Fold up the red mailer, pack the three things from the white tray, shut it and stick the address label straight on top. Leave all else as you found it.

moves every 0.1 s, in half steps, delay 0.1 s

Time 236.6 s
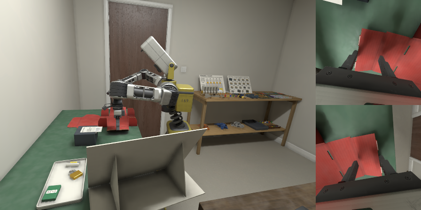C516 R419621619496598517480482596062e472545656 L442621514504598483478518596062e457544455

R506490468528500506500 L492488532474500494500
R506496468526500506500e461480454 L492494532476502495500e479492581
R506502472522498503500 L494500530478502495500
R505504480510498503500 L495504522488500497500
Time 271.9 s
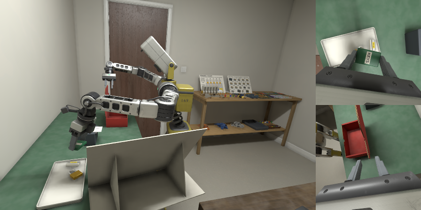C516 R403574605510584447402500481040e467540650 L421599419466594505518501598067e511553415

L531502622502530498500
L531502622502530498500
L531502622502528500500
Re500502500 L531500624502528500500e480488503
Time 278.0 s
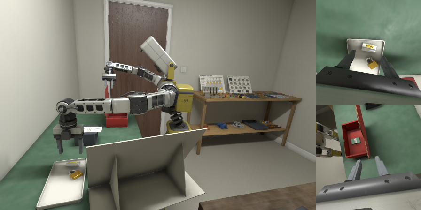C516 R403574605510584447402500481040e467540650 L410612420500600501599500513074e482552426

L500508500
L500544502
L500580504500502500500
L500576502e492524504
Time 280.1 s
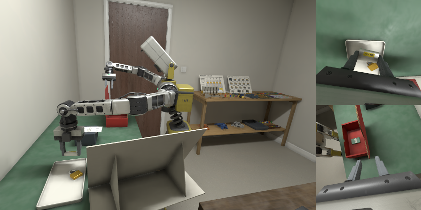C516 R403574605510584447402500481040e467540650 L411615421500600500599500513055e482553426

L512460535
L526424572
L535422592500498500500e529468488
L540446603
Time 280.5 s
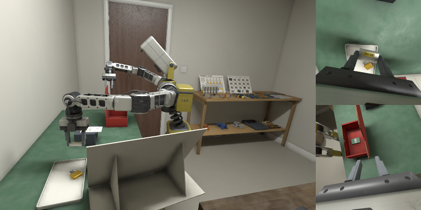C516 R403574605510584447402500481040e467540650 L414604431499600500599501513055e485550424

L543472611500498498500
L545488617
L545496619502498500500
L545500619e483488511
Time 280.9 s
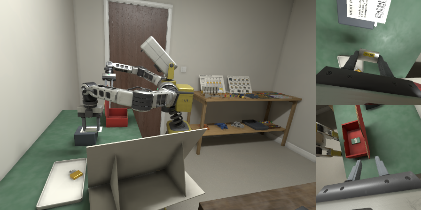C516 R403574605510584447402500481040e467540650 L423599456500600499599500514055e488547423

L545502621e471480520
L545500621500498498500
L545500621
L545500619
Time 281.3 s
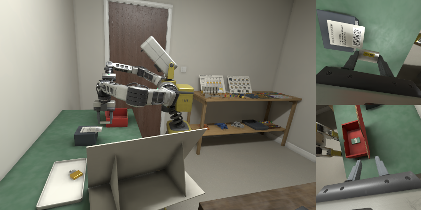C516 R403574605510584447402500481040e467540650 L433599482500600499599500515055e482544427

L539500621502498500500
L531500624e434478570
L519500625e429476590
L505498624500498500500e432480598
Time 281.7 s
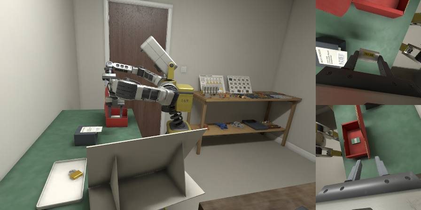C516 R403574605510584447402500481040e467540650 L441599509500600499599500516055e469540439

L495500626e437488608
L487500625e447494613
L483500625502500500500e457500616
L483500625e469502618
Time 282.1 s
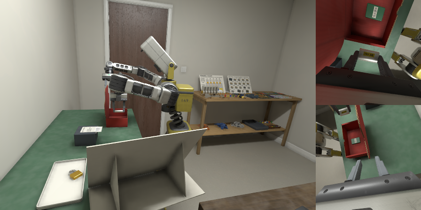C516 R403574605510584447402500481040e467540650 L439599536500600499598500517055e455537463

L483498625e481502619
L481500623502498500500e491508622
L479516617e499518616
L478538605
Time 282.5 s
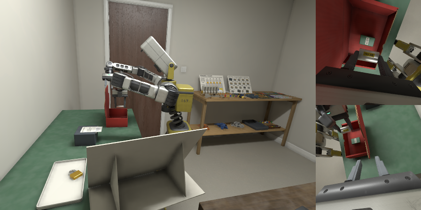C516 R403574605510584447402500481040e467540650 L435600564501600500598499518055e450538490

L478574569
L480604533
L483598511
L488576503500500502500e501538514
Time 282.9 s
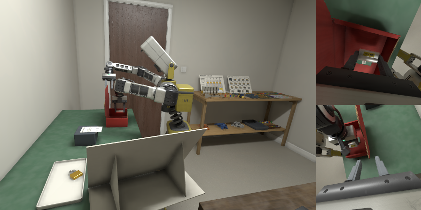C516 R403574605510584447402500481040e467540650 L432617577501600500598499518055e451549508

L492554500
L498540500500500500511
L498522498
hold
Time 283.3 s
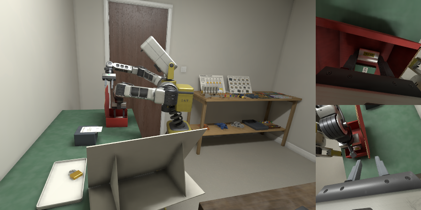C516 R403574605510584447402500481040e467540650 L430628577501600500598499518066e451556510

hold
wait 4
L502498500
hold
hold
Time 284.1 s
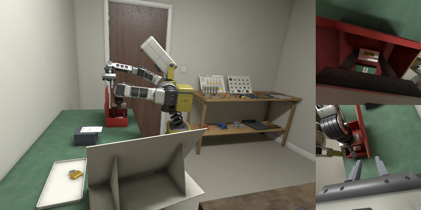C516 R403574605510584447402500481040e467540650 L430628577500600500598500518066e451556510

hold
L502448500
L506394498
L510376493e501430484
L513388481500498500500e504430472
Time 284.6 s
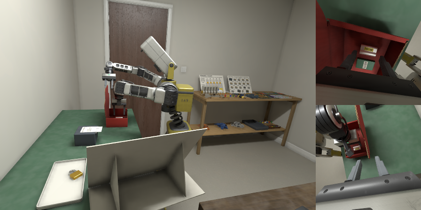C516 R403574605510584447402500481040e467540650 L431617577500600500598500518066e450550508

L517424443500494500500e498444434
L524462401500490500500
L525486381500488500500
L525498377498486498500
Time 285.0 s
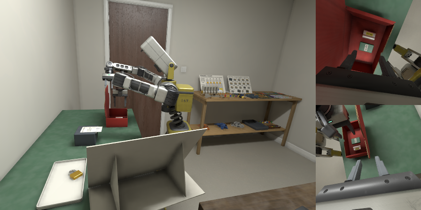C516 R403574605510584447402500481040e467540650 L435599565499600500597501523066e450538494

L525502379498486498500e517492381
L525502377498488498500e529490380
L523502377500488498500e539498382
L519504377500486498500e549506385
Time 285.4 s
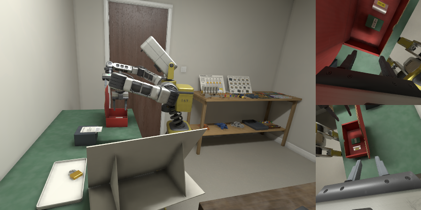C516 R403574605510584447402500481040e467540650 L440598538499600500595501532066e454536467

L505504376498484498500e556510393
L489502377498484498500e562514404
L467502382498484500500e559518419
L451502387498484500500e552518437
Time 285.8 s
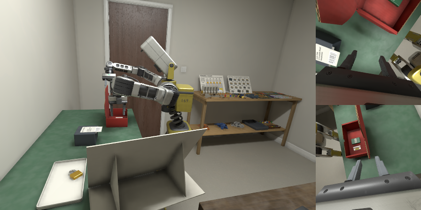C516 R403574605510584447402500481040e467540650 L441599511500600501590500543066e466538443

L447502389498482498500e547520449
L449502387498484498500e545518457
L459502383500486500500e546516461
L469502380498486502503e548514463
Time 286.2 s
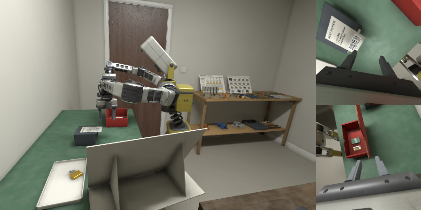C516 R403574605510584447402500481040e467540650 L430599486500600500584499554066e477542431

L479502379498486502500e548514467
L485502379498486500500e546516471
L487502377500486500500e541512476
L487504377500488500500
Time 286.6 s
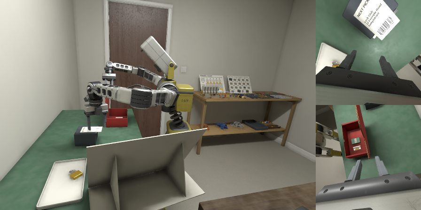C516 R403574605510584447402500481040e467540650 L425599459500600500578500562069e488545423

L487508379498486500500
L487516379498484500500
L487528381498482500500
L489538385498478502500
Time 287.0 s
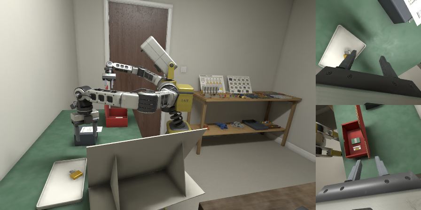C516 R403574605510584447402500481040e467540650 L423601432501600501571499571069e494548420

L489546389498476502500e486506505
L488548397500478500500e475506513
L492530437498486502500e480508507
L497512482e494508500
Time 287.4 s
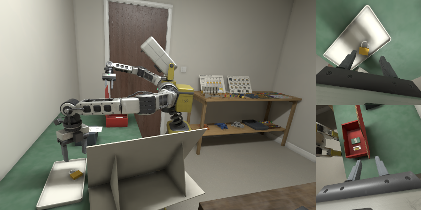C516 R403574605510584447402500481040e467540650 L420610407500600501558499582069e491550421

Le498502500
L498500502500500500500
hold
hold
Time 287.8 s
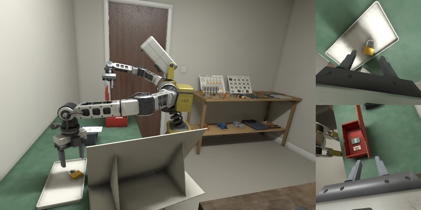C516 R403574605510584447402500481040e467540650 L420612404500600500556500583069e490551421

hold
hold
L498544500500500500487
L498584502
L498580500
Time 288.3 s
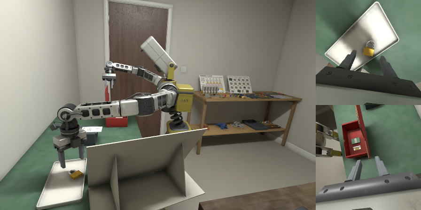C516 R403574605510584447402500481040e467540650 L420616404500600500556500583067e489553422

L498550500
L500524500
hold
hold
